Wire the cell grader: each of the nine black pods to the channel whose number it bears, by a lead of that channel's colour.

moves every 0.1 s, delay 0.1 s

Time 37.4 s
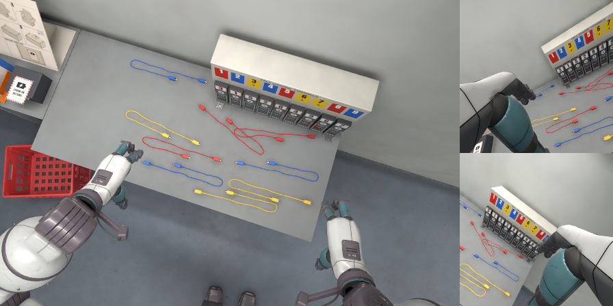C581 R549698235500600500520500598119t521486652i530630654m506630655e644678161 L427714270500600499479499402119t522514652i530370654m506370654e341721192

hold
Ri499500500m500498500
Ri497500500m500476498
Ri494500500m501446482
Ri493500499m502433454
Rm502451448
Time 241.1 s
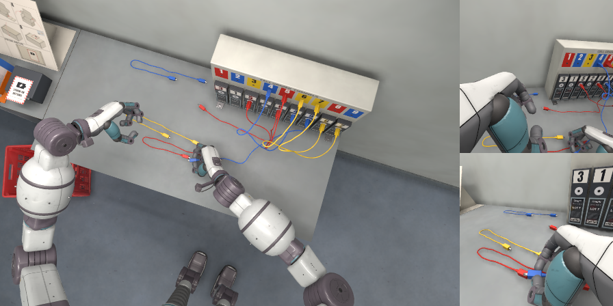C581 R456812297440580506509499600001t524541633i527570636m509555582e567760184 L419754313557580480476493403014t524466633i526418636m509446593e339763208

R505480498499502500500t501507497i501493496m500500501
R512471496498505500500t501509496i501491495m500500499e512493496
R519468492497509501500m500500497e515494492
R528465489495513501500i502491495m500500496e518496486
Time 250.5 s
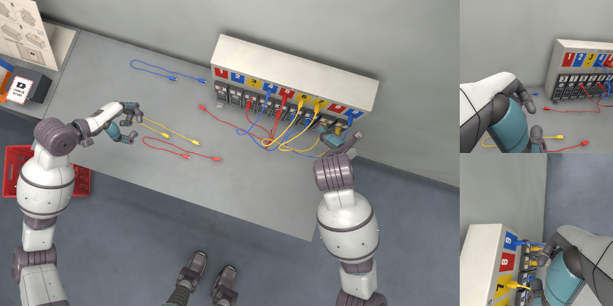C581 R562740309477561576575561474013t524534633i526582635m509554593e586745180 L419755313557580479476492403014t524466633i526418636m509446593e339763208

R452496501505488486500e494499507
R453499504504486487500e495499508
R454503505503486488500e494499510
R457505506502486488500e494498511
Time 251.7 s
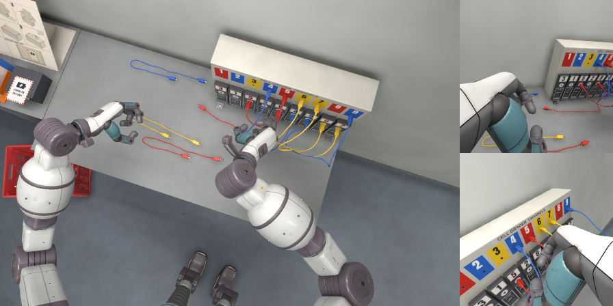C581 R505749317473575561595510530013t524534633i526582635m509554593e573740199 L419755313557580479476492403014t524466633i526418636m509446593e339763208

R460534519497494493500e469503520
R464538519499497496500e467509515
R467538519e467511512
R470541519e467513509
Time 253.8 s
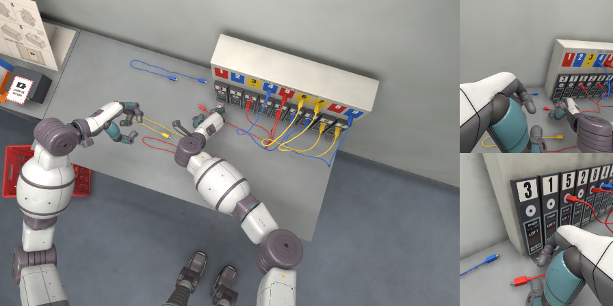C581 R467812344476580555592500539013t524534633i526582635m509554593e528746217 L419754313557580480476493403014t524466633i526418636m509446593e339763208

R491508516500497500500
R491510516
R494512513500499500500
R496513508
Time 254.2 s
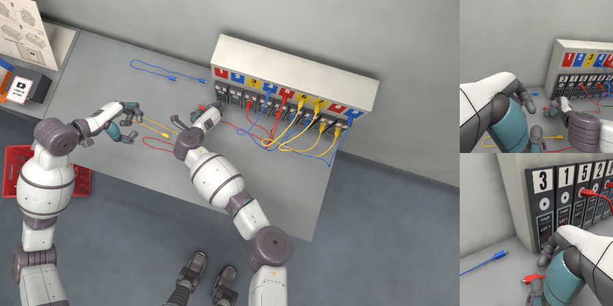C581 R463816350475580554591500542013t524534633i526582635m509554593e520745219 L419755313557580480476493403014t524466633i526418636m509446593e339763208

R498511504
R499508501
R500504500
hold
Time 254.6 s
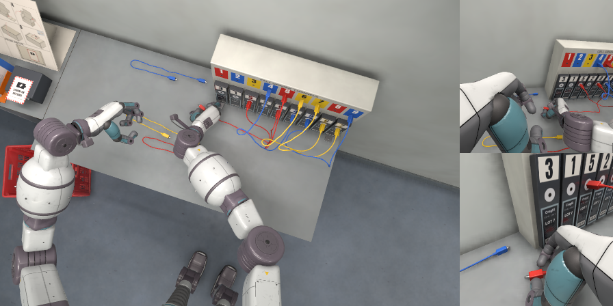C581 R463819352474580554591501542013t525535633i526582635m509554593e515745220 L419754313557580480476493403014t524466633i526418636m509446593e339763208

R500503501500500499500t499498500i500499500
Rt500502499i501496498m500500498
Rt500506498i501492497m500499496
hold
Ri501495499m500500496
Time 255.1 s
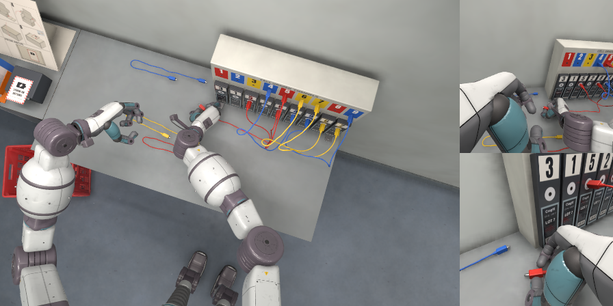C581 R462820352474580554591500542009t525536631i526578633m509554591e514745220 L419755313557580479476492403014t524466633i526418636m509446593e339763207

Rt499503500m500500496
Ri500498501m500500496
Rt499502501m500500496
Rt499503501i500498501m500500496
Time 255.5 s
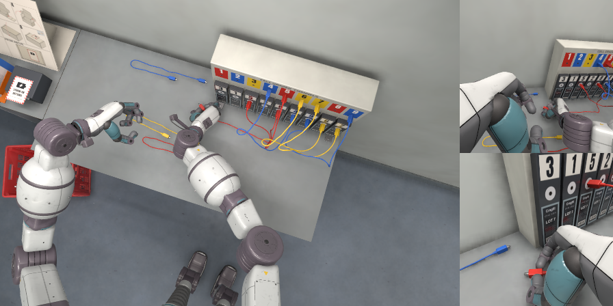C581 R462820352475580554591500542002t526541631i527573633m509554586e514745220 L419754313557580480476493403014t524466633i526418636m509446593e339763208

Ri500497500m500500496
Rt499504500m500500497
R502498501t499504499i500496499m500501497
R502494501t499505499e506496502
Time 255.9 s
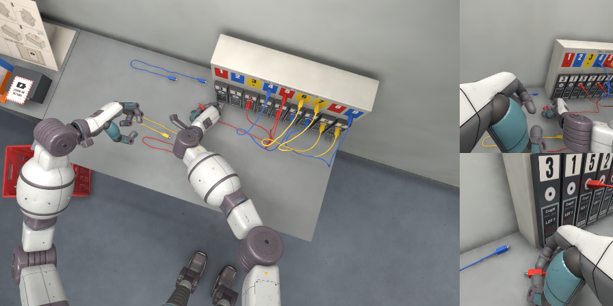C581 R462820352475580554591500542001t526542632i527572634m509554581e514745220 L419754313557580480476493403014t524466633i526418636m509446593e339763208

R501489501t500504499m500502498e508494503
R499486500t500502500i500498500m500501500e508494502
R499485499t500501500m500500502
R500485500m500499503
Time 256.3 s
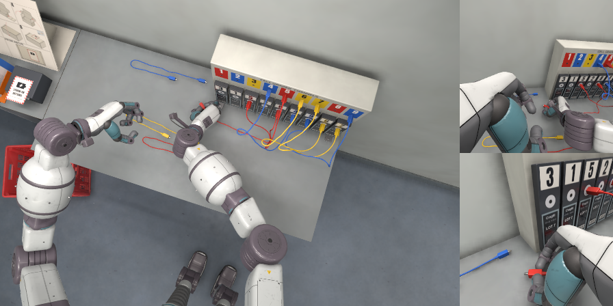C581 R463816352475580554591500542001t525543633i527572635m509556579e517743221 L419754314557580480476493403014t524466633i526418636m509446593e339763208

R500490501m500499503
R500497500m500500503
R500500500
Rt500503499
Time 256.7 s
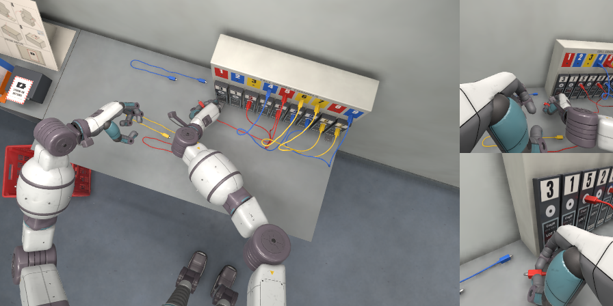C581 R463812352475580554591500542001t525542633i527572635m509555582e519742221 L419754313557580480476493403014t524466633i526418636m509446593e339763208

R500498500t500504499i500497499m500500501
R501491498t501506498i501495498m500500499
R503481497t501507497i501493497m500500498
R507471494499502501500t501507497m500500497e521491502
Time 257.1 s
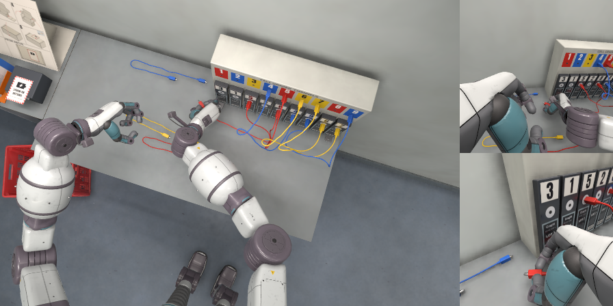C581 R463810351475580554591500542000t524543633i527572635m509555584e520742221 L419755313557580480476493403014t524466633i526418636m509446593e339763208

R512465490498503502500t501508496i502492496m500501497e527490501
R516459485497504502500e532490499
R520455482497505503500t501510495i502491495e538482501
R524454479496505504500t501511495i502489495m500500499e541474503
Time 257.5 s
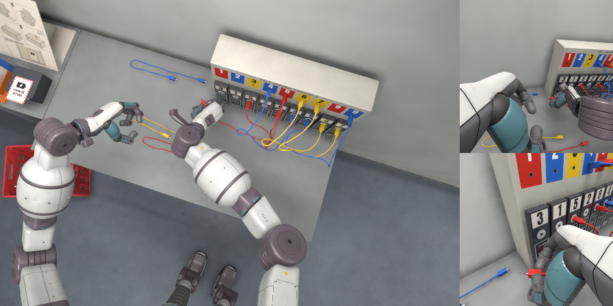C581 R467796347476581554592502539000t525543633i528572635m509556580e531739221 L419754314557580480476493403014t524466633i526418636m509446593e339763208

R527455479496506504500t501513494i502488493e539477500
R529457477495507504500t501514493i502486492e535484496
R530461476494508505500t502516492i502485491e532490493
R533459477495509506500e531490491
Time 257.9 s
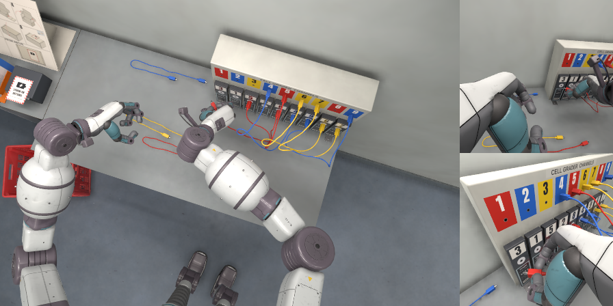C581 R478777338476582552595509530000t525543633i528572635m509556579e548730221 L419755313557580479476492403014t524466633i526418636m509446593e339763207

R535462477495511507500e529491490
R538465477495512509500e528493488
R540468478495513510500e527496487
R543470479496514510500e526498485
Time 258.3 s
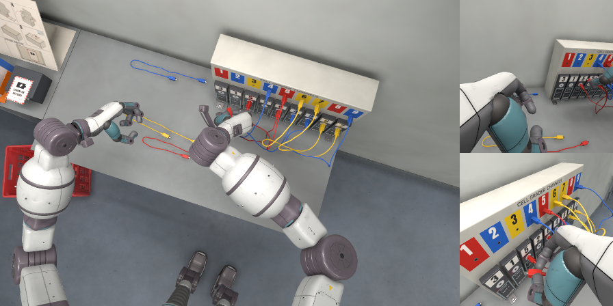C581 R493761328474582551597521515000t525543633i527572635m509556579e561727216 L419755313557580480476493403014t524466633i526418636m509446593e339763207

R545475479496515511500e525500483
R547478481497515512500e525502481
R548483483498515512500e524504480
R549489485499516512500e522507479
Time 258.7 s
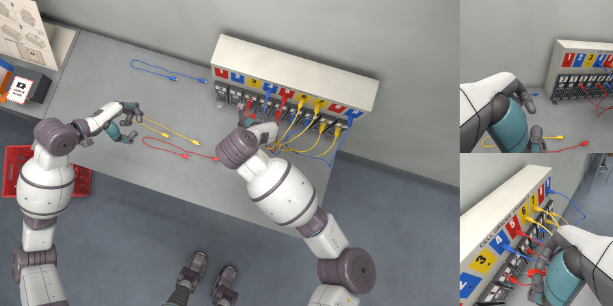C581 R511749319472580553593537494000t525543633i527572635m509556579e572727209 L419754313557580480476493403014t524466633i526418636m509446593e339763207

R550492488500516512500e521508478
R551497490500515512500e520509476
R552503492501515512500e519510474
R554506496503515511500e515512474
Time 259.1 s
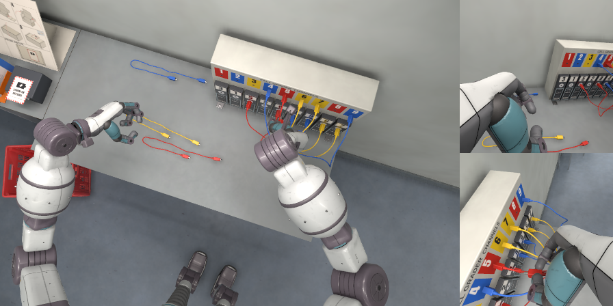C581 R532745314470575559581553474000t525543633i527572635m509556579e581731199 L419755313557580480476493403014t524466633i526418636m509446593e339763207

R554511498503514510500e510517475
R553517502503513508500
R550520505503511507500
R544518509503507504500
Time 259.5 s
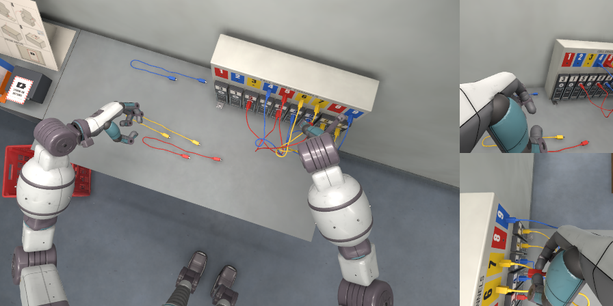C581 R555750314472568567565565461000t525543633i527572635m509556579e586737189 L419755313557580480476493403014t524466633i526418636m509446593e339763207

R536517512502504502500
R526513514
R517509514e500495504
R508504509
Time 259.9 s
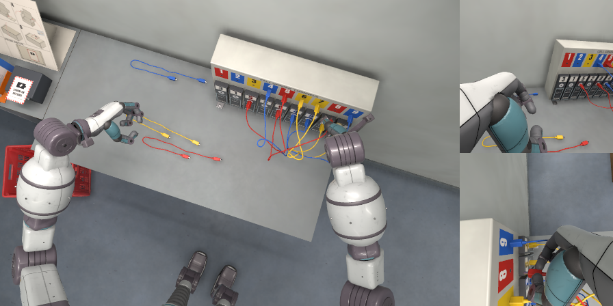C581 R571756319473565571558569458000t525543633i527572635m509556579e588738186 L419754313557580480476493403014t524466633i526418636m509446593e339763208

Rt501515493i503486493m500500499
Rt501516492i503484492
Rt501513494i502487494
Rt500508496i499491495m500500499
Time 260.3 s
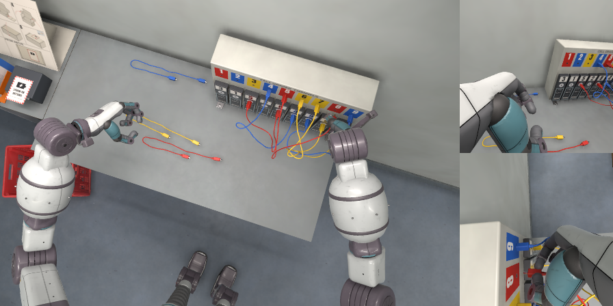C581 R573757321474565571559569458000t525544633i529572636m509556578e588737187 L419755313557580479476493403014t524466633i526418636m509446593e339763208

Rt500507497i499492496
hold
Rt501508497m500500501
hold
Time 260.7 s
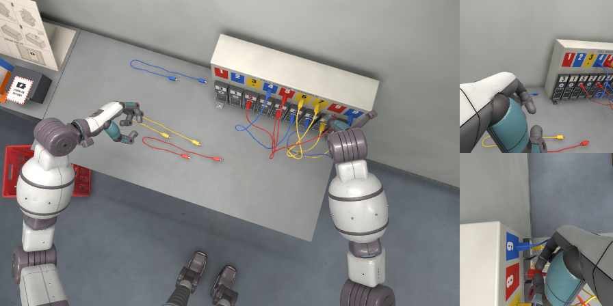C581 R573757321474565571559569458000t524543633i527571636m509556577e588737187 L419755313557580480476493403014t524466633i526418636m509446593e339763208

hold
hold
hold
hold
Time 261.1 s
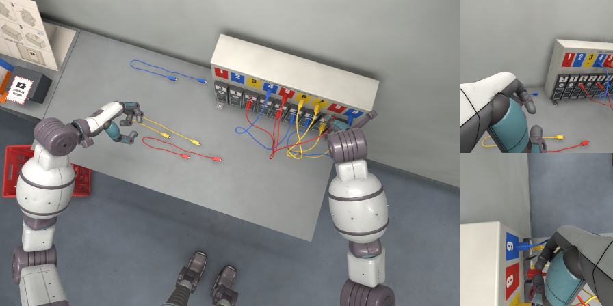C581 R573757321474565571559569458000t524543633i527571636m509556578e588737187 L419754313557580480476493403014t524466633i526418636m509446593e339763208

hold
hold
hold
hold
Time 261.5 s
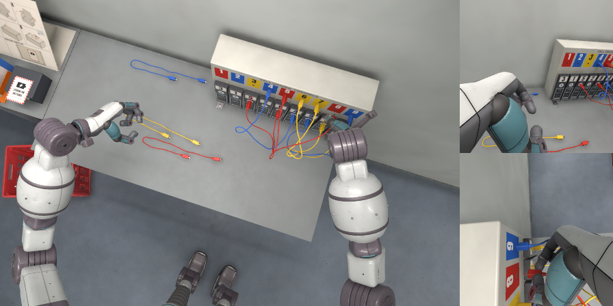C581 R573757321474565571559569458000t524543633i527571636m509556579e588737187 L419754313557580480476493403014t524466633i526418636m509446593e339763208

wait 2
R501499503502497500500
R502499506503494499500
R502499507502495499500
R502500506
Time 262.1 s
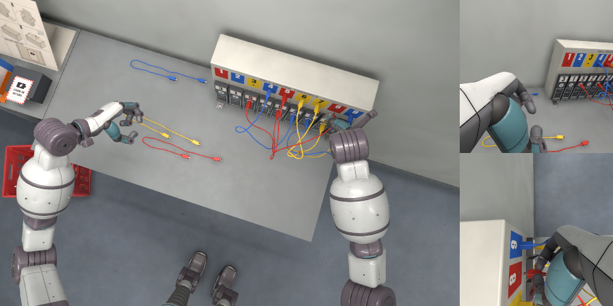C581 R573757323471564571561570463000t524543633i527571636m509556579e588737186 L419754313557580480476493403014t524466633i526418636m509446593e339763208

R502500506t502510496i502490495
R502501506t502512495i502489494
R501500507t502513494i503487493
R501500506t502515493i503486492
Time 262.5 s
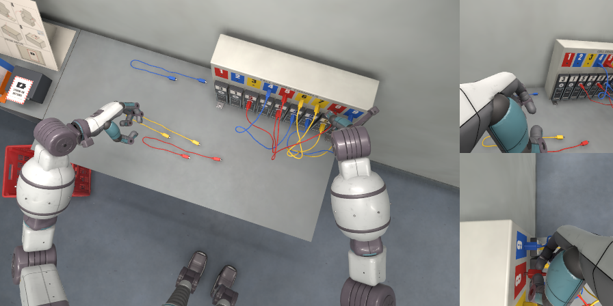C581 R574757325471563571562570463000t523543633i527572636m509556579e588736187 L419754313557580480476493403014t524466633i526418636m509446593e339763208

R501500505t503516492i503484491
Rt503517492
hold
hold
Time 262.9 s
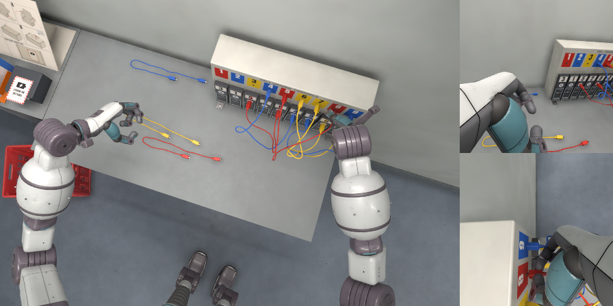C581 R575757326471563572561570463000t523544633i527572636m509556579e587736188 L419754313557580480476493403014t524466633i526418636m509446593e339763208

hold
R499502503501501500500t504520489i504480488
R498502502502503499500t506527484i506474483
R497502502502503499500t506528483i506473481
R498502502502503499500
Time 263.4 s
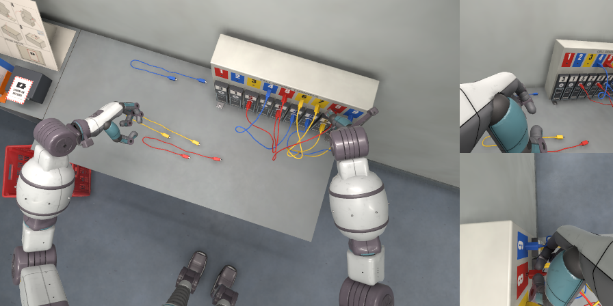C581 R574757326474562574561570463000t523544633i527572636m509556579e587737188 L419754313557580480476493403014t524466633i526418636m509446593e339763207

R499502503
R500502505
R501501506500500500500
R501501508
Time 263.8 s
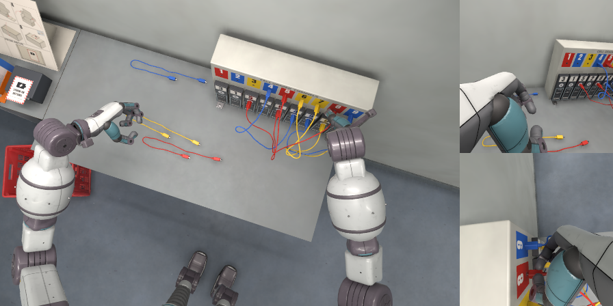C581 R574757326476561576560570462000t523544633i527572636m509556579e586738188 L419754313557580480476493403014t524466633i526418636m509446593e339763208

R502501509
R502501509
R502501509
R502501509
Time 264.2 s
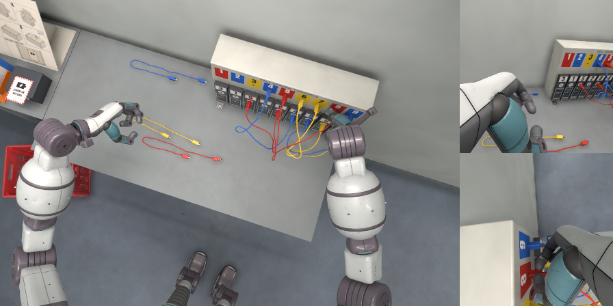C581 R575757327476561576560571462000t523544633i527572636m509556579e586737189 L419754313557580480476493403014t524466633i526418636m509446593e339763208

R501502508
hold
hold
R501501504t506525485i506475483m500500501
R500500501500500500500t504512493i503488492m500499506e503497498
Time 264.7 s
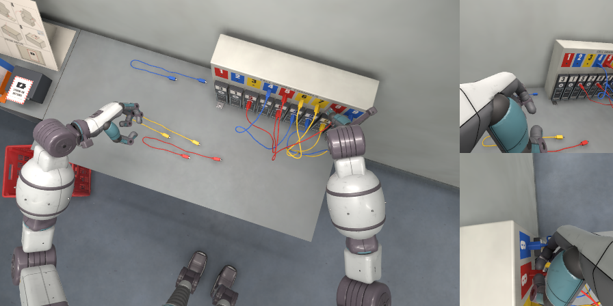C581 R575757328477561576560571462000t522544633i527572636m509556579e585737189 L419754313557580480476493403014t524466633i526418636m509446593e339763208

R500500501t503496499i500504498m500501509
R500500501t502490500i499510499m500499512
R500500500t502489501i498511500m499499509
R500499499i498509500
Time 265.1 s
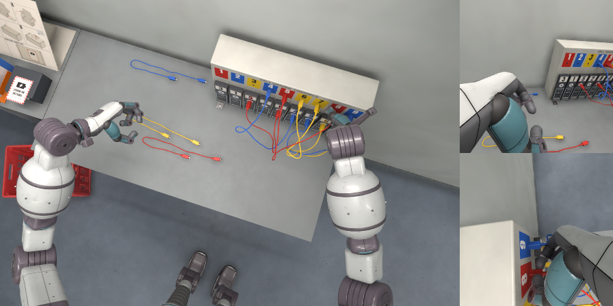C581 R575757328477560576560571462007t524539632i526578635m509555590e586737188 L419754313557580480476493403014t524466633i526418636m509446593e339763208

R502497493t500497500i499506500m500500502
R504494485t499500500
R507491475500498500500t500501500i500500501
R509489468499496499500i500497500
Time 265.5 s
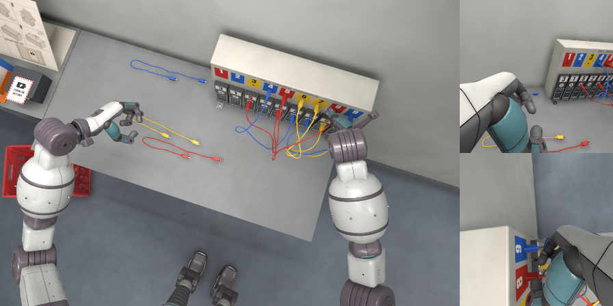C581 R576755323477561576560570462016t524534633i525586635m509554593e588737186 L419755314557580479476492403014t524466633i526418636m509446593e339763207

R513489465498491497500i500496500
R514492467498485494500e527492468
R515494470498482493500e527489468
R514495473498482493500e523489470
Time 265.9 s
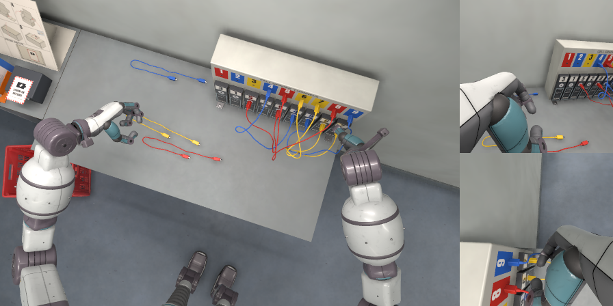C581 R581751309470564571570565471013t524535633i526582635m509555593e597736174 L419755313557580480476493403014t524466633i526418636m509446593e339763207

R514493476498482493500
R513496477498481493500
R512497478499481493500
R512497479500482493500
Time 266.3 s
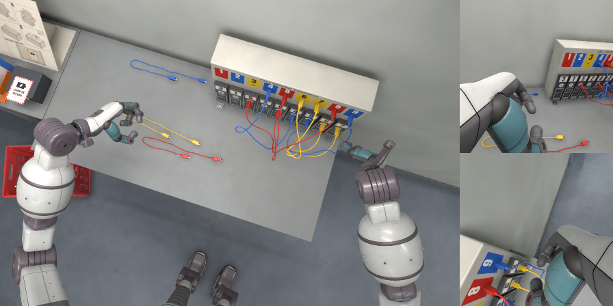C581 R586750298459570559582556490013t524535633i526582635m509555593e606732162 L419755313557580480476493403014t524466633i526418636m509446593e339763208

R512497480501482493500
R513498481502482493500
R513497481502482493500
R513497482502482493500 L501501500
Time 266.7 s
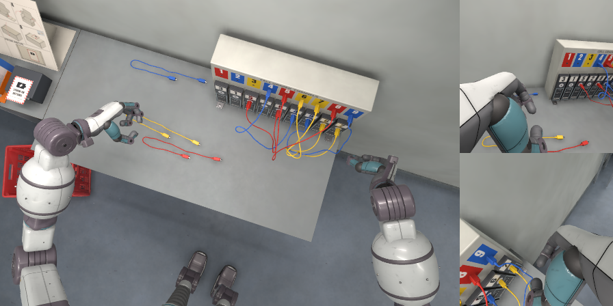C581 R591749289453574549587547513013t524535633i526582635m509555593e612728150 L419755313557580480476493403014t524466633i526418636m509446593e339763207

R512498482503482494500e511487471 L504506500
R512499482503482494500 L507512500
R513498482504482494500 L513520501501501500500
R513499481504482494500 L518527503501502500500e514513497
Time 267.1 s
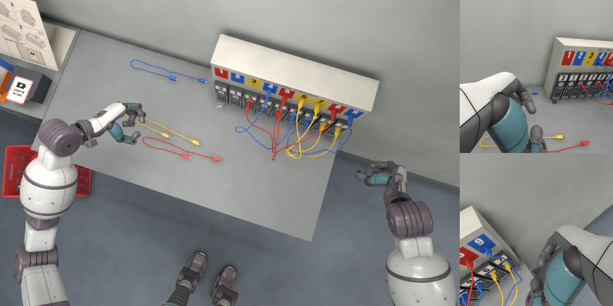C581 R596748281449577539585537538013t524535633i526582635m509555593e616723138 L421758314557580480476493403014t524466633i526418636m509446593e340764207

R513500481505482495500 L522534505501503500500
R513500482505482495500 L524539506502504500500
R514500481506482495500 L526542506502505499500
R514500480506482496500 L526544506502504499500
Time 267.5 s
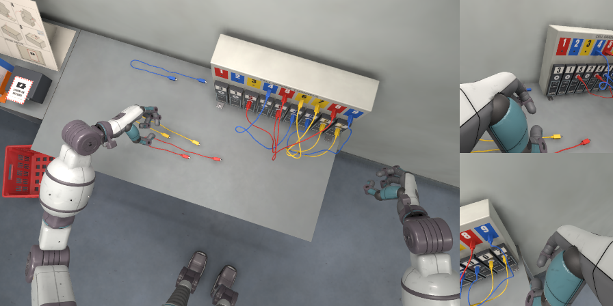C581 R601748273447579530574526562013t524535633i526582635m509555593e619719126 L431773315556580478470495405014t524466633i526418636m509446593e346769206

R515501479506482497500 L526546506502504499500
R516502478506482497500 L525546505503504500500
R517504477507483497500 L522546504503504500500e522513497
R517506475507483497500 L519546503502504499500
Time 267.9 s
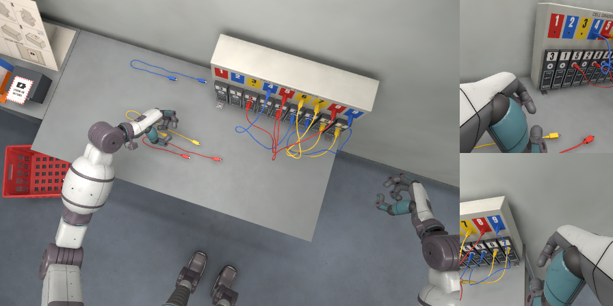C581 R608749264444580523556516581013t524535633i526582635m509555593e621714115 L442792318555580477464498407014t524466633i526418636m509446593e354775206

R518508474506484498500 L515543501501503499500
R518510474505487499500 L511538500501502500500
R515511477503492500500 L507529500
R512510481 L504522499
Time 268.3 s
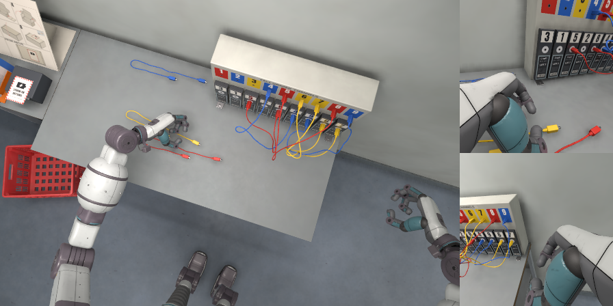C581 R615752253442580518539507592013t524535633i526582635m509555593e621712105 L448810318555580475460499409014t524466633i526418636m509446593e362779205

R506506489 L501512499501500500500
R502502496
hold
L500501500
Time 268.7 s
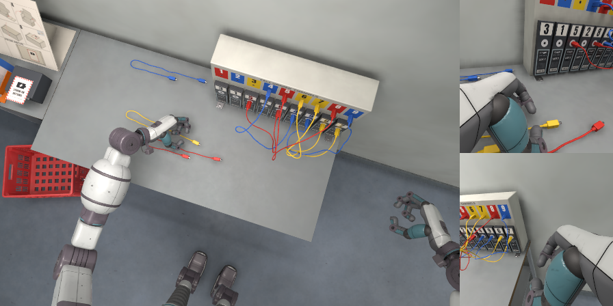C581 R617755249442579518537507593013t524535633i526582635m509555593e620710101 L448814318555580476460500409014t524466633i526418636m509446593e363780204

hold
hold
L507502498500501500500
L513504496500502500500
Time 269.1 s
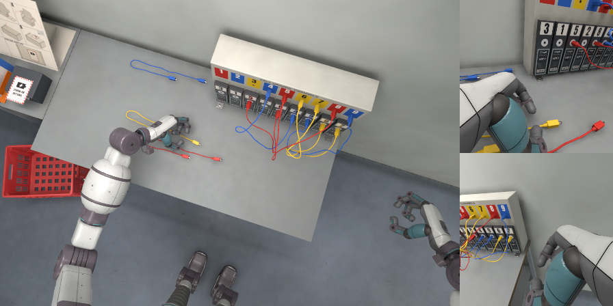C581 R617755249442579518537507593013t524535633i526582635m509555593e620710101 L449814318555580476459500409014t524466633i526418636m509446593e363780203

L517507494500502500500
L517509494500502500500
L514512495500502500500
L509512497
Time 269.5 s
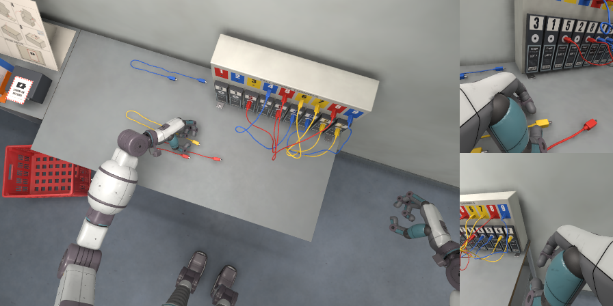C581 R617755249442579518537507593013t524535633i526582635m509555593e620710101 L456817315554580474456500410014t524466633i526418636m509446593e366781204

L504511498
L502509499
hold
hold
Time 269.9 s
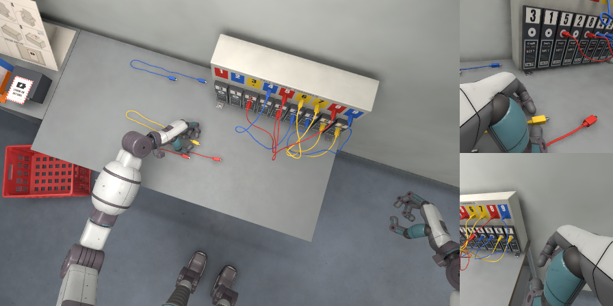C581 R617754249442579518537507593013t524535633i526582635m509555593e620710101 L457821315554580474456500410014t525466633i526418636m509446593e368782203

hold
Lt500501500i500501499
Lt500498499i500504498m500500498
Lt500496499i501506498m500501496
L501502500500500500500t500495498i501506498
